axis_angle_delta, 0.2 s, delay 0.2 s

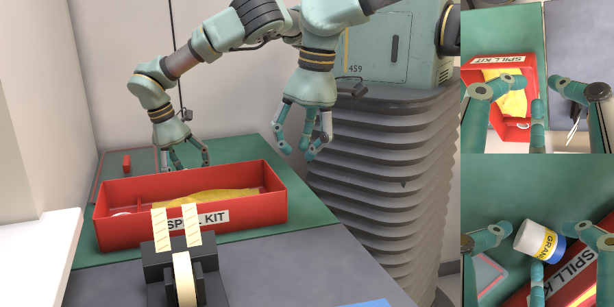R 473 -297 43, -21 16 -96, 28 96 10, 68, tips 0 -42 147, 36 21 147, -36 21 147. L 467 27 170, 7 -15 -99, 20 97 -14, 30, tips 0 23 147, 20 -11 146, -20 -11 146. Base. Camera 1053 404 435, -68 -64 -36, -67 74 -7

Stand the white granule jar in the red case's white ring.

right position: 0.0 -0.1 -1.8; rotation: -0.43 -0.90 -0.01 0.2; gripper: 6.8; thumb: 0.0 0.0 0.0; index: 0.0 0.0 0.0; middle: 0.0 0.0 0.0
left position: 0.0 0.0 0.0; gripper: 3.1; thumb: 0.0 0.1 0.0; index: 0.0 -0.1 0.0; middle: -0.1 0.0 0.0
base: 0.0 0.0 0.0
